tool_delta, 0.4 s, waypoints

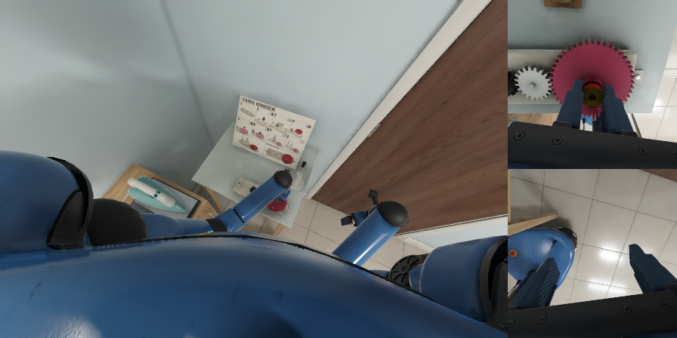R 423 734 140, 8 99 8, 100 -8 -2, 94. L 113 837 278, 1 100 0, 81 -1 -59, 27. Base. Head 9 62. Camera 905, 0 88 47, 100 0 0

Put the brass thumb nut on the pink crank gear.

R500500500 L500499501501500464510 B500500500 E499500
